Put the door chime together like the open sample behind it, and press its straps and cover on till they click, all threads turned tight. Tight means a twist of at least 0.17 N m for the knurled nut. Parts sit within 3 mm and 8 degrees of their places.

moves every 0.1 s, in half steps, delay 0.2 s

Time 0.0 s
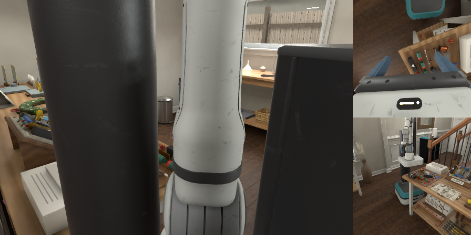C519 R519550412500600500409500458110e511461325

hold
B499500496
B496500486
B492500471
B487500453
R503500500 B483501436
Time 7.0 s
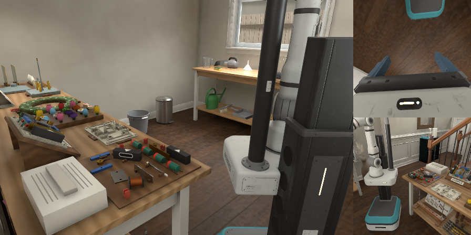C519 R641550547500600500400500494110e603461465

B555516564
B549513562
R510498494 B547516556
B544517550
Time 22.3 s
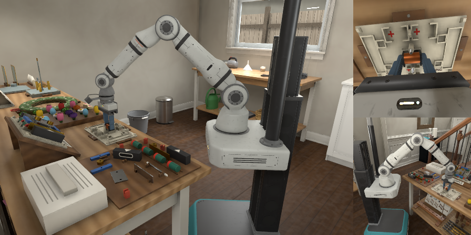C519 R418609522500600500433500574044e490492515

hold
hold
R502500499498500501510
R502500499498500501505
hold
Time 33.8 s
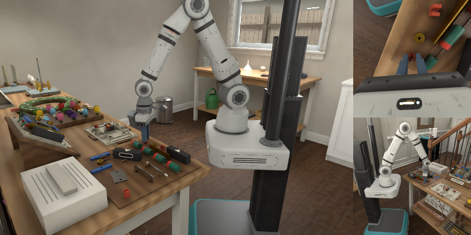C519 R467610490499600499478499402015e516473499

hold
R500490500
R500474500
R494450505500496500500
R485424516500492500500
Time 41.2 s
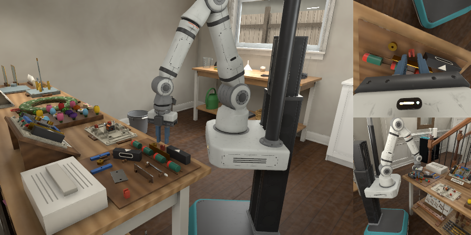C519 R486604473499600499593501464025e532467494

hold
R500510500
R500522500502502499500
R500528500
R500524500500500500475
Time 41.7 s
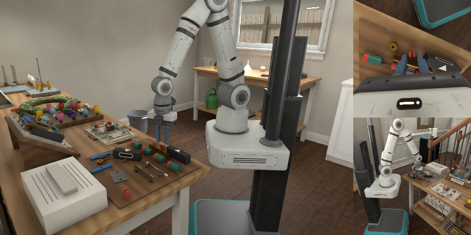C519 R486605473499600499593501464025e530468493

R501514502
hold
hold
hold
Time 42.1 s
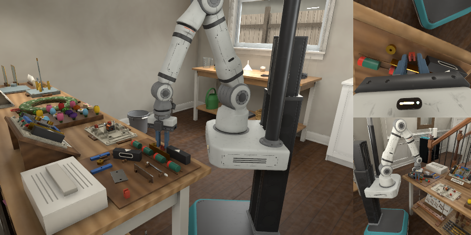C519 R486609473499600499593500463016e527469491

R500500500
R500498500
R500486500
R494470502500502500500
R478458511500506500500
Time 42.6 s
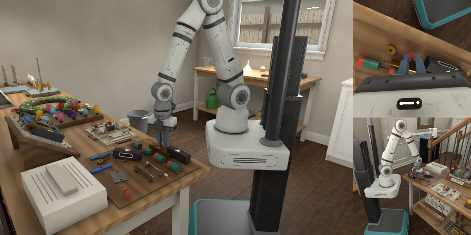C519 R486609473499600499593500463015e528468492

R453456522500510500500
R422470536502516499500
R399488548502520499500
R386498554500524500500
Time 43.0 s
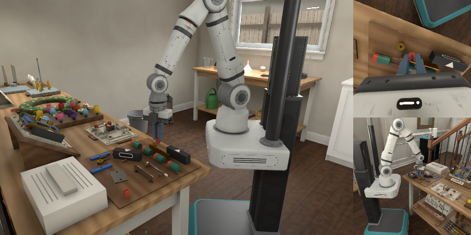C519 R477601478500600499590500457015e529467496

R384500556500526500500
R384500556501524502500
R381502555501524502500
R381500555501524502500
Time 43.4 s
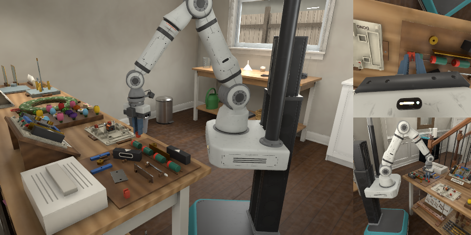C519 R450600490500600499580499440015e515473499

R387502553501524502500
R402508546501522502500
R422516536500516500500
R455524521498510501500
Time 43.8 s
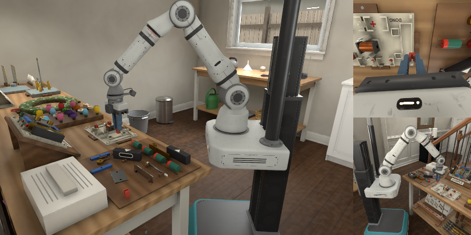C519 R430601500500600500570500429015e501482504

R479528510
R496518501
hold
hold
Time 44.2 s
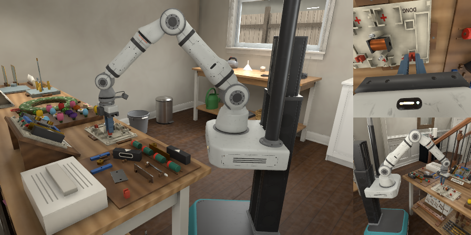C519 R424606503500600499567499426015e495488505

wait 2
R500500500
R500502500
R500506500
R500508500
R500508500
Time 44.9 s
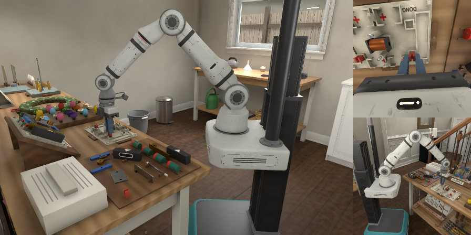C519 R424607503500600499567500426015e494488505

hold
R502502499
hold
R503502500
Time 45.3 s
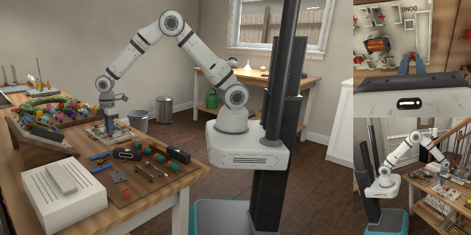C519 R424608503500600499567500426015e494488505

hold
R503502503
R500502503
R500502500
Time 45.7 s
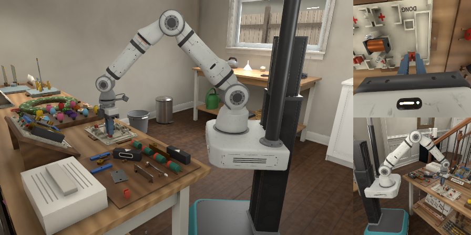C519 R424608503500600499567500426015e494488505

R499504498
R499508498
R500508500
hold
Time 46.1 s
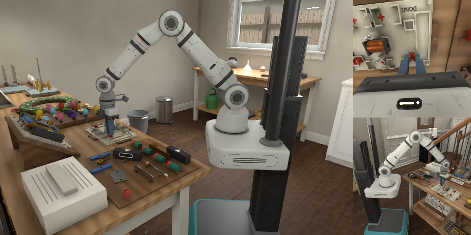C519 R424609503500600499567500426015e493489505

hold
R500500500
hold
R500500500500500500510
R500500500500500500506
hold
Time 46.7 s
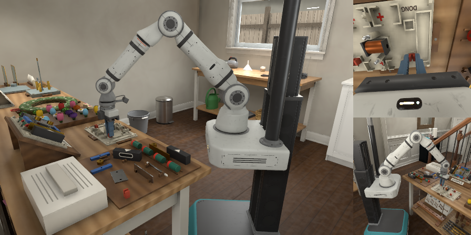C519 R424610503500600499567500426015e493489505

hold
R502490499
R502474499
R508464485
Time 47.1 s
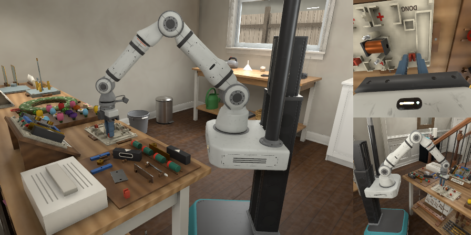C519 R424610503500600499567500426021e493489505

R516462460501502502500
R529472424500504500504
R540486394502504499500
R550498374502504499500
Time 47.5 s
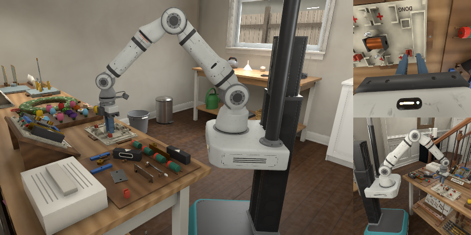C519 R426603497499600500567500425021e499484501

R552500368500504500500
R553498366497506500500
R552500365
R552500365500504500500
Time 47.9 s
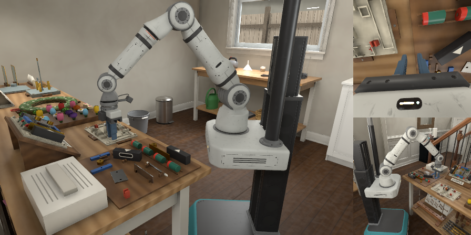C519 R436602471500600500564500423025e504482489

R552500365500504500500
R552500365497504500500
R550502366497504500500
R552502368497506500500
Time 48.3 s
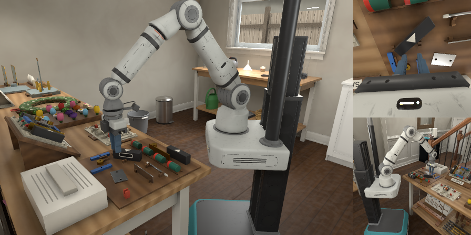C519 R448602440500600500562500421025e509483475

R552500365
R550500372498504501500
R545502381498504501500
R535504409
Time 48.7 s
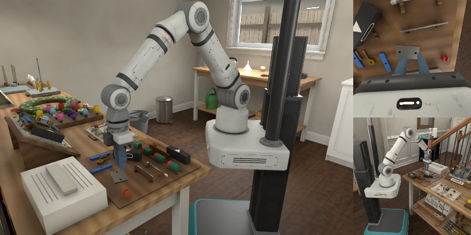C519 R459602412499600499559500419025e513487462

R521512445
R509514477
R503508492
hold
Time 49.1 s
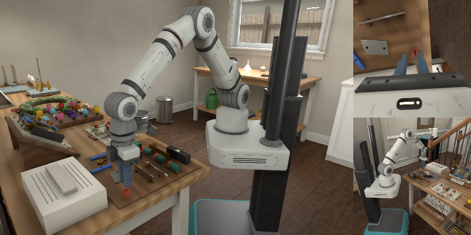C519 R464604399499600499558500419025e515491455

hold
hold
R498498501500502500500
R500500500
R499510498
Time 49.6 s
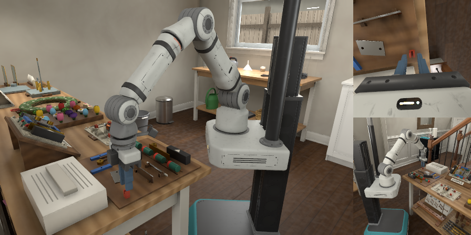C519 R464604399499600499558499418025e515491454

R499520498
R499526498
R500524500500500500475
R501514502
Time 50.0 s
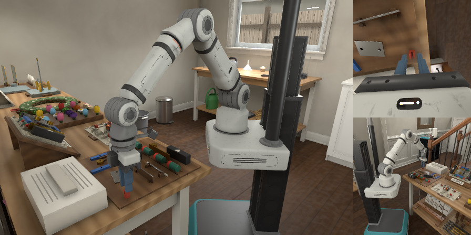C519 R464608398499600499557499418025e514493453

R501506502
hold
R500498500
R500484500
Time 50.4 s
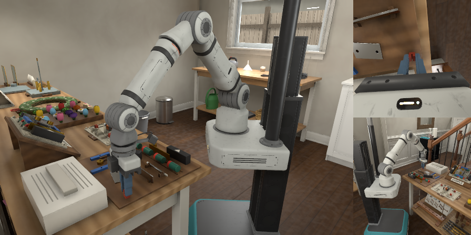C519 R464610398499600499557499418015e513493453

R498464507
R494442529
R487432559500498500500
R478450596502496499500
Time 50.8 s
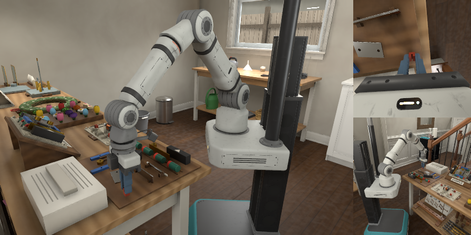C519 R464605399499600499557500418015e515490456

R470478624502496499500
R466496638502496499500
R469498641
R469498641502496499500
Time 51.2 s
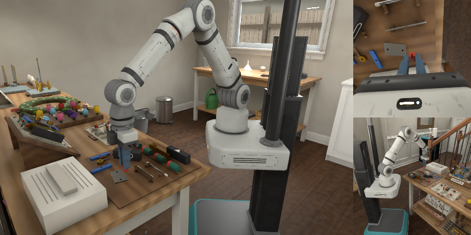C519 R459597420499600499559499419015e516481470

R466500641502496499500
R466500641503496500500
R467500642503496500500
R467500642503494500500
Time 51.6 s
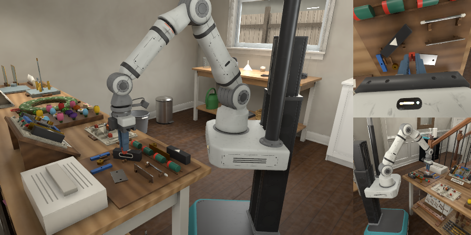C519 R451596453500600499562499421015e514477484

R466500641
R466500641501496502500
R466500641501494502500
R466502641500494500500
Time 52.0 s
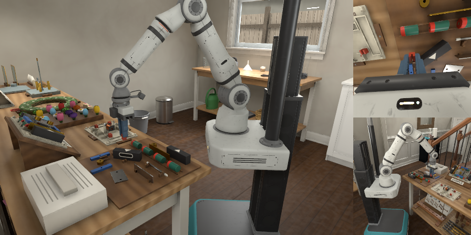C519 R446596479500600499564499423015e512475497

R468506634500496500500
R474522607
R482536577503498500500
R489544542
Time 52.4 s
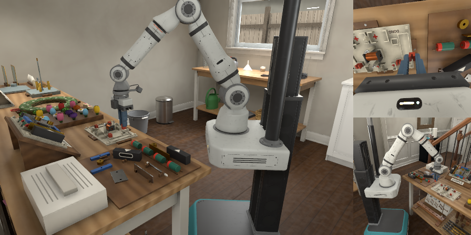C519 R439597507500600498566499425015e508477508

R493540519501498502500
R498526504
hold
hold
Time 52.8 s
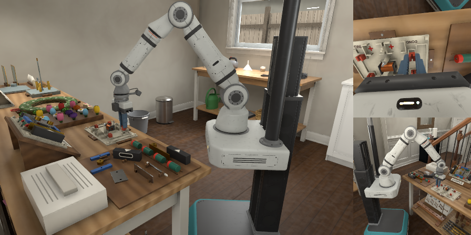C519 R437606515499600499567500426015e502481511

hold
hold
R500504500
R497506500
R497508500
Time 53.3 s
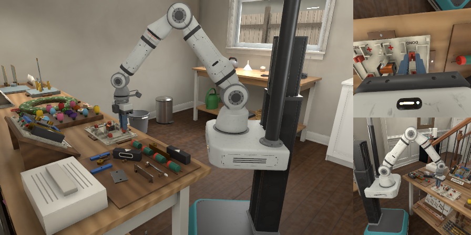C519 R437606515499600499567500426015e502481511

R500506500
R502504499
R502502499
R503500500
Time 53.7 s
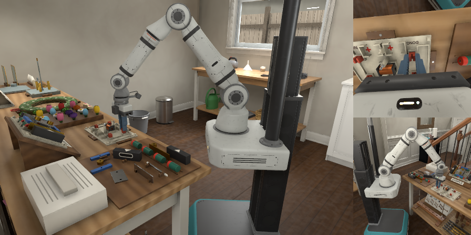C519 R437608515499600499567500426015e501482511

hold
R501502502
R500502503
R498502501
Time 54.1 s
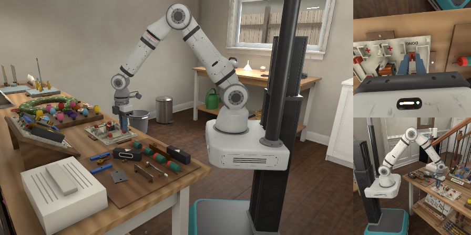C519 R438608515499600499567500426015e501482511

R499502498
R499506498
R500510500
hold
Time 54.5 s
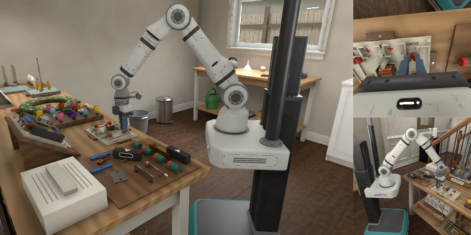C519 R437608515499600499567500426015e501482511

hold
R502500499
hold
hold
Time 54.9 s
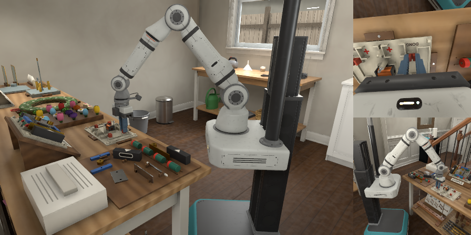C519 R437610515499600499567500426015e500483511

R500500500
R500500500500500500510
R500500500500500500506
hold
hold
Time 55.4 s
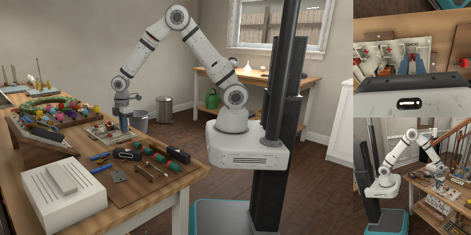C519 R437610515499600499567500426022e500483511

R500492500
R500478500
R506466489500494500500
R518462471500486500500
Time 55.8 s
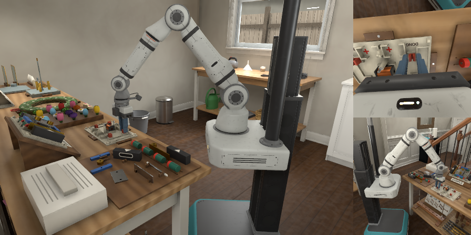C519 R437609515499600499567500426021e501482511

R533470447500472500496
R550484420500456500500
R562496398500446500500
R567498388502442499500
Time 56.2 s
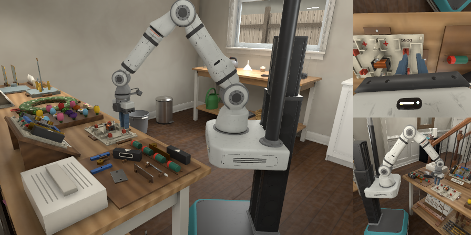C519 R444602504499600499580500441017e509477506

R569498387502440499500
R569498384499438498500
R571500383497438500500
R569500384497438500500
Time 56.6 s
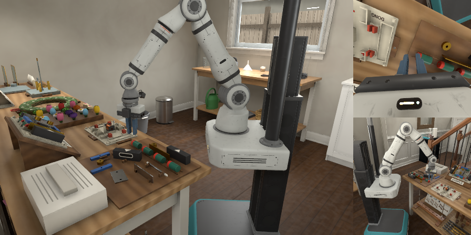C519 R456602484500600501597501474017e517473496

R569502384500438500500
R569500384500438500500
R571500383499438498500
R570500386497438500500
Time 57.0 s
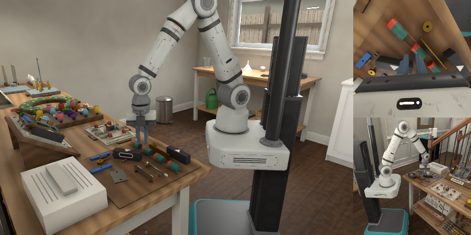C519 R472602457499600500597501524017e524471486

R563506395497444500500
R553514412497454500500
R537524439499468498500
R516530467500482500500
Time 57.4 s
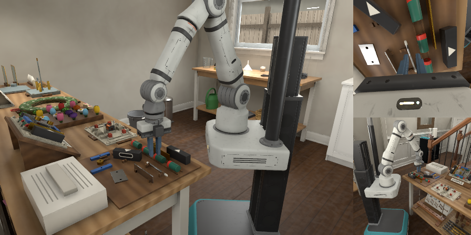C519 R484603438499600499582501557017e529472476

R505526488
hold
R500504500
hold
